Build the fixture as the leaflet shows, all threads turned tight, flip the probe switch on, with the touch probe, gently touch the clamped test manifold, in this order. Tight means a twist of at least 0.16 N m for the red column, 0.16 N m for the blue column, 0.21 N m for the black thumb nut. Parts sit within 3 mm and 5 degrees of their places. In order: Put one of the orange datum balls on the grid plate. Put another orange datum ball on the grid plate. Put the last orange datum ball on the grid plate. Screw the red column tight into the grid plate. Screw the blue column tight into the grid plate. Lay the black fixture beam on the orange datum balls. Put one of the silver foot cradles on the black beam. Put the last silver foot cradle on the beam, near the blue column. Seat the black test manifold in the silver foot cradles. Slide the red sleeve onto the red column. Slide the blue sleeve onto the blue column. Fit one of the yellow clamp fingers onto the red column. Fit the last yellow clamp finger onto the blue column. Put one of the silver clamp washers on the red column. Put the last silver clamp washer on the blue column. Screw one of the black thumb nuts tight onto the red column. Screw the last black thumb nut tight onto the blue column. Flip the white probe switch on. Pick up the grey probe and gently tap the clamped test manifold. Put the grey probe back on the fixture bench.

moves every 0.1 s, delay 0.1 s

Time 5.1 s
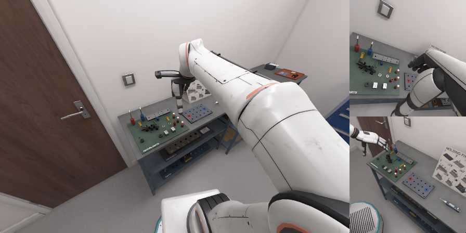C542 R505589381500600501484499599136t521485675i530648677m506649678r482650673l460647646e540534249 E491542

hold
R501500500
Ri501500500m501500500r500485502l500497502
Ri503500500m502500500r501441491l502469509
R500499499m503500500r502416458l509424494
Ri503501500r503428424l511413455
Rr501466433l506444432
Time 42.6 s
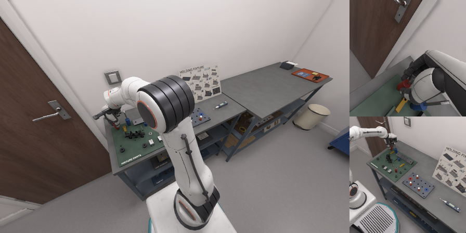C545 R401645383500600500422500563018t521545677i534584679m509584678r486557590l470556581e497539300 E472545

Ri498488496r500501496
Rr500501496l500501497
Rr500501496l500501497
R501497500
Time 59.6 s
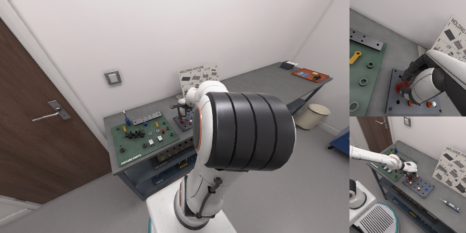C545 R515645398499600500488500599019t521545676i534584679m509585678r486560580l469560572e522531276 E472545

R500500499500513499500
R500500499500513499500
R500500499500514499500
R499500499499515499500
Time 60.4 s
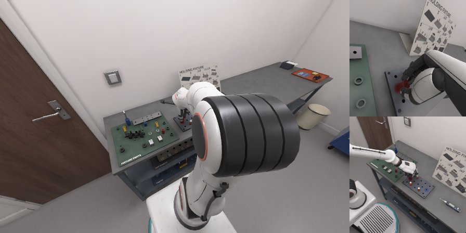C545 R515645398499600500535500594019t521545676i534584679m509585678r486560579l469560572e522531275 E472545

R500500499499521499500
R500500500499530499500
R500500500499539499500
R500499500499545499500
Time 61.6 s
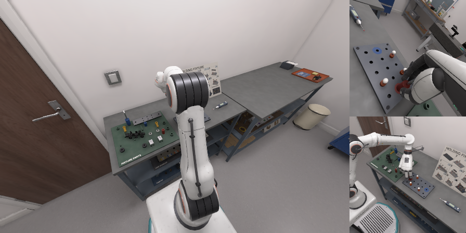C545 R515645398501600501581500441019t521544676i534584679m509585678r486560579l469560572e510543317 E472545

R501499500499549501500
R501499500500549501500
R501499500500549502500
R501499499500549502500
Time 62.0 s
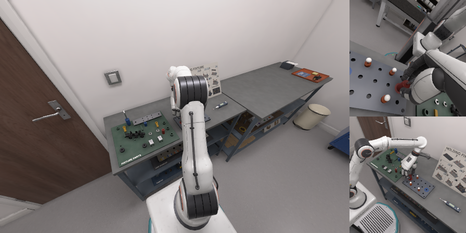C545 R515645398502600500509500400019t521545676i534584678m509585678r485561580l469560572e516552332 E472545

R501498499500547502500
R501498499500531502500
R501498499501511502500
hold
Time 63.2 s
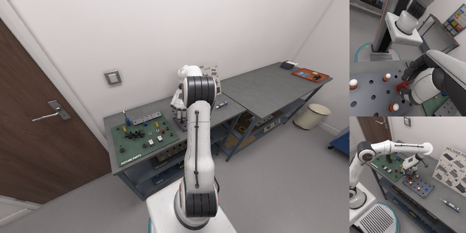C545 R515645398500600500482500402024t521542677i534586678m509588678r485561580l469560572e521552332 E472545

R500499499500451500500t500498500i500503500m500504500
R500499499500450499500t500499500i500503500r500500501l500500501
R499499499500451499500t500501500i500503500r500498506l500500504
R499499499499451499500r501498505l500497507
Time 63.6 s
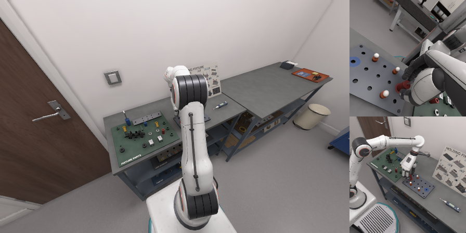C545 R515645398499600501554501416030t521540677i534590678m509592678r485561580l468560573e513549328 E472545

R500499499500450499500r500498509l502495506
R499499499500450499500l501497506
R499498499501451499500r500499507l502498504
R499499499501451500500r500499504
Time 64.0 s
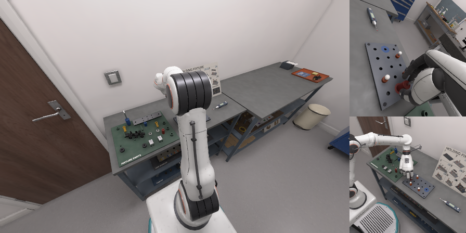C545 R515645399500600500599500485030t521540677i534592678m509592678r486558590l469555582e511539309 E472545

R500499498501451500500r500500503l501500502
R500499498501451500500r500500502l500501502
R499498497501451501500r500500501
R500499497501452501500
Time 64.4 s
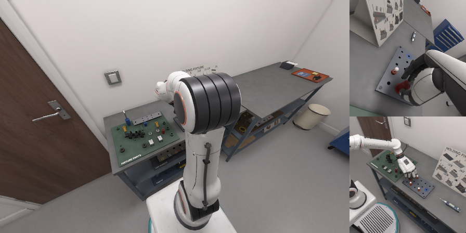C545 R515645399500600499587500549030t521540677i534592678m509592678r486557594l470555584e515534294 E472545

R500499498501454501500
R500499498501464501500
R500498498502475501500
R500499499502480501500
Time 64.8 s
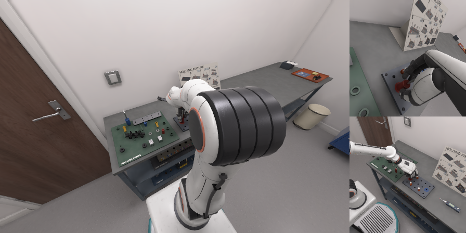C545 R515645398501600499544501590030t521540677i534592678m509592678r486557594l470556585e521531279 E472545

R500499500501481501500
R501499499501481501500
R501498500501483501500
R501499500501485501500
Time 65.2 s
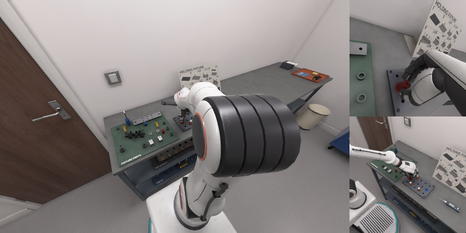C545 R515645398501600499516500599030t521540677i534592678m509592678r486557594l470556585e522531275 E472545

R501499500500486501500
R501500499500486501500
R501500500500486501500
R501500500500487500500
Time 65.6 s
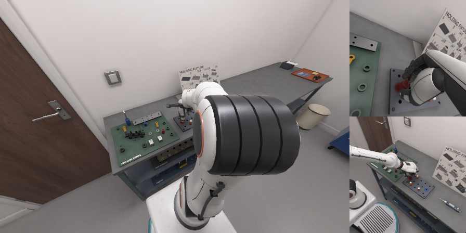C545 R515645398500600499494501600030t521540677i534592678m509592678r486557594l470556585e522531275 E472545

R500499500501486501500
R500499499500484501500
R500499500500483501500
R500500500500482501500
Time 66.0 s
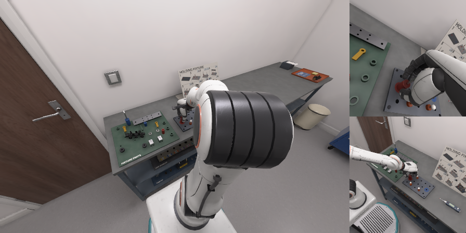C545 R515645398501600500470501596030t521540677i534592678m509592678r486557594l470556585e522531277 E472545

R500500500500481501500
R500499500500481501500
R501499500500476501500
R501500499499469501500
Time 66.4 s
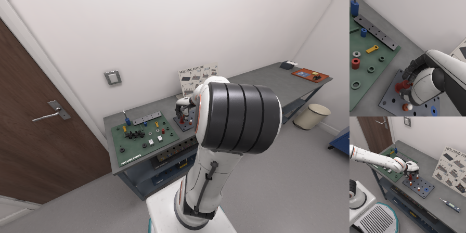C545 R515645398501600501443500582030t521540677i534592678m509592678r486557594l470556585e523532283 E472545

R500500499499464501500
R500500500499459501500
R500500500499454501500t500503500i500496500m500497500
R501501500498451501500t500505500i500494500m500495500
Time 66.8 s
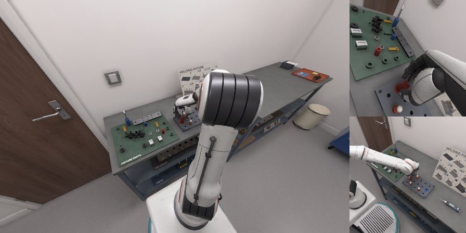C545 R515645398501600502404500529029t521541677i534591678m509591678r486557594l470556585e528536302 E472545

R501501499498454500500t500505500i500494500m500495500
R501501499498472500500t500499500i500494500m500495500
R500500499497489500500i500494500m500495500
R500500499498497500500i499498500m500498500
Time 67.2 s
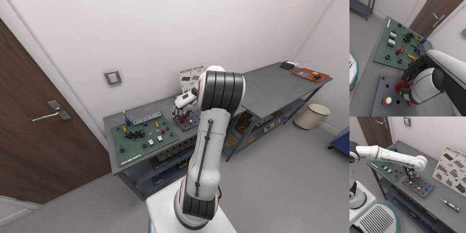C545 R515645398500600501401500484022t521542677i534585679m509585678r486557594l470556585e529541314 E472545

R500500499499502500500t500508498i499497498m500498498r500500499l500500499
R501500499499520500500t501514497i498494497m500496497r500500496l501500496
R501500499499539499500t501518496i499492497m500494497
R500499498500548499500r500500496l501501496
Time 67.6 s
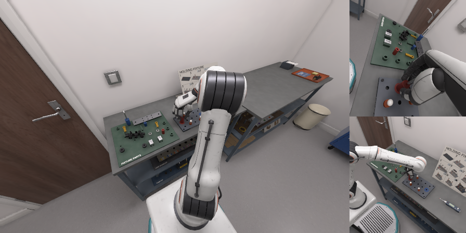C545 R515645398500600499400500503019t521544676i534584678m509585677r486557591l470556582e529540312 E472545

R500499498501549500500t502515496r500500496l501501496
R500500498502545500500r500500496
R500500498502541499500r500501496l500501497
R500499498501535499500r500501496l500501497
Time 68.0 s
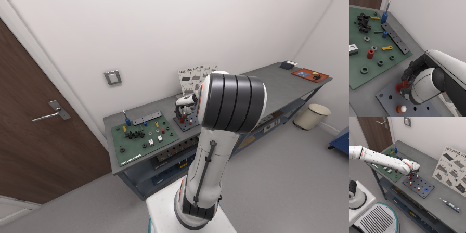C545 R515645398499600499426501567019t520545676i534584678m509585677r486557587l470557578e526533294 E472545

R500499498502527499500
R500500498502522499500t504514496r499501496l500501497
R500500498501520499500
R500500499500520499500
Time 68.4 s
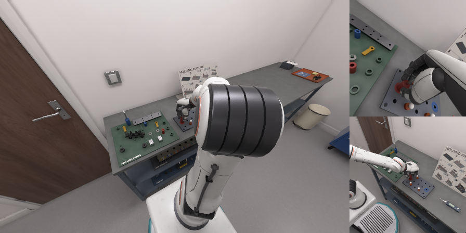C545 R515645398499600500458500591019t521545676i535584678m509585677r486558582l470558574e523532282 E472545

R500500499500519499500i498491497r500502498l500501498
R500500499500516499500
R499500499500514499500
R499500499500514499500
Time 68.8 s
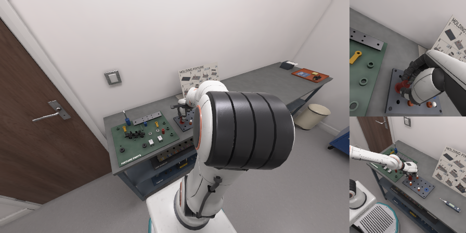C545 R515645398499600499487501599019t521545676i534584678m509585677r486560580l469559572e522531276 E472545

R499500499500513499500
R500500499500513499500
R499500499500514499500
R499500499500515500500
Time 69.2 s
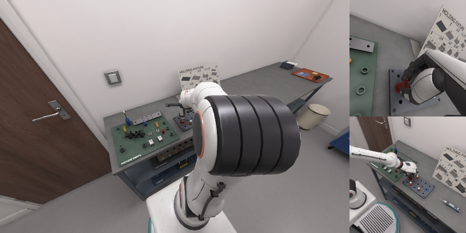C545 R515645398500600500505500600019t521545676i534584678m509585677r486560580l469559572e522531275 E472545

R499500499500516500500
R499500499500517499500
R499500499499517499500
R500500499499517499500
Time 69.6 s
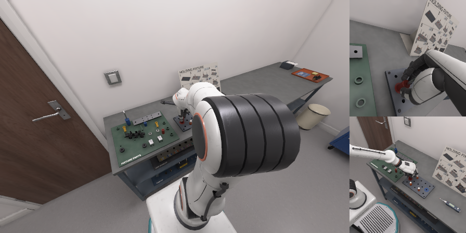C545 R515645398499600500530500595019t521545676i534584678m509585677r486560580l469559572e522531275 E472545

R500500499500519499500
R499500499500528499500
R500500500499537499500
R500499500499543499500
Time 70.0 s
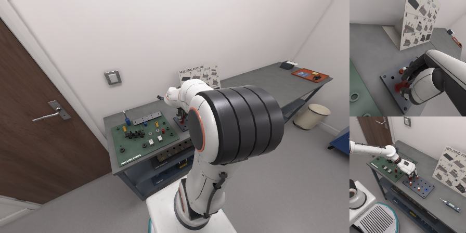C545 R515645399499600501568500573019t521545676i534584678m509585677r486560580l469559572e520532283 E472545

R500499500499547499500
R500499501499549499500
R500499501498549499500
R500499501498550500500
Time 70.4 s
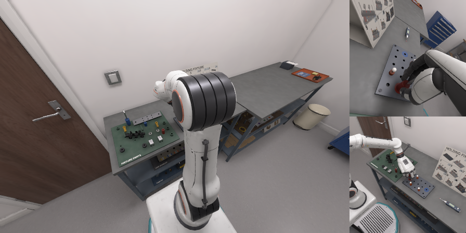C545 R515645398500600501598500517019t521544676i534584678m509584677r486560580l469559572e515534296 E472545

R501499500499549500500
R501499500499549500500t504515496r499501499
R501499500499549500500
R501499500499550500500
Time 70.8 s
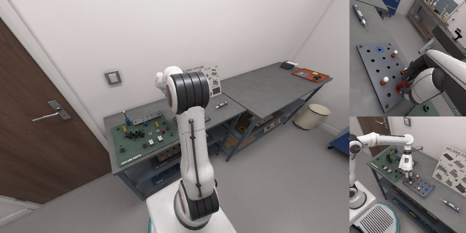C545 R515645398500600501584500446019t521544676i534584678m509585677r486560579l469559572e510542316 E472545

R501499500499550501500
R501499500500549501500
R501499500500549501500
R501499499500549501500
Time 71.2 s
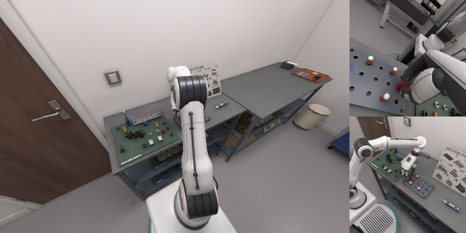C545 R515646398501600500524500403019t521544676i534584678m509585677r485561579l469560572e513551330 E472545

R501499499500549501500
R501499499500536501500
R501498499501517502500
hold
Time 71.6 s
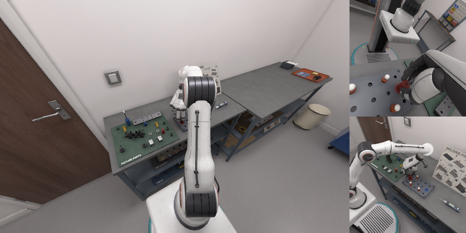C545 R515646398501600499464500407019t521544676i534584678m509585677r485561579l469560572e522552332 E472545

hold
Rt503511497i498494498m500496498
R501499499500501500500t501503499i500498499m500499499
R501499499500502500500t500499500i500501500m500501500
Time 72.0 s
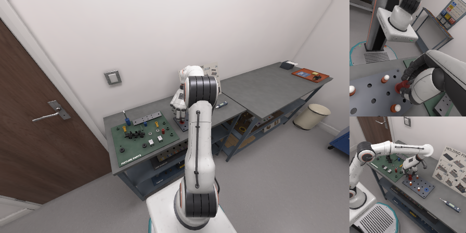C545 R515646398500600500463500407019t521544676i534584678m509585677r485561579l469560572e522552332 E472545

R501499499500498500500t500499500i500501500m500501500
R501499499500480500500t500498500i500502500m500502500
R500499500500461500500t500498500i500502500m500502500
R499499500500452500500t500496500i500504500m500503500
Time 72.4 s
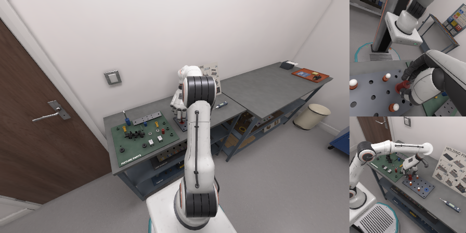C545 R515645398499600500491500400024t521542676i535587678m509588678r485561579l469560572e519553332 E472545

R500499499500451500500t500498500i500503500m500503500
R500499499500451499500t501500500
R499499499500451499500i500503500m500502500r501498505l500498505
R499499499500450499500t500501500
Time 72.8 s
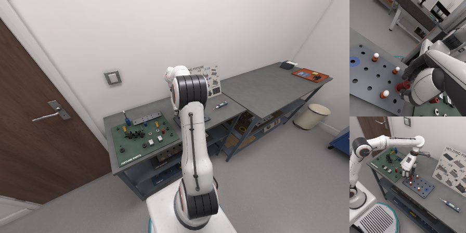C545 R515645398499600500554501416029t521540676i535590678m509591678r485561579l469559572e513550328 E472545

R500499499500450499500i499502500m500501500r501498510l500497508
R499499499500451499500r500499507l500500505
R499499499501451499500r499500505l501501504
R499498498501451500500r499500503l501500502
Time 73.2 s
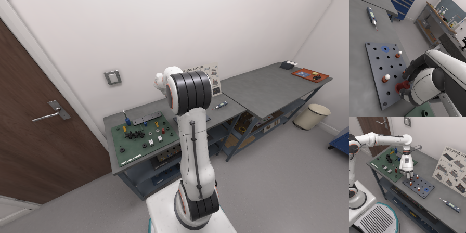C545 R515646399499600499597500476030t521540676i534592678m509592678r486558589l468557580e510541314 E472545

R500498498501451500500r500500503l501500502
R500499498501451500500
R500499498501451501500r500499502l500499502
R500499498502453501500
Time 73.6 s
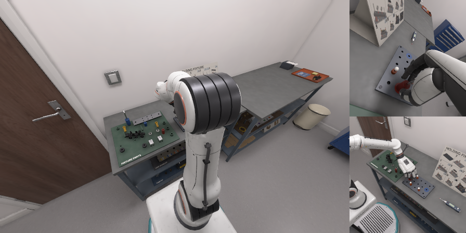C545 R515645399500600498582501557030t521540676i534592678m509592678r486558593l469557583e517533289 E472545

R499499498502455501500l501499501
R499499498502464501500l501499501
R500499498502475501500
R500499498501481501500
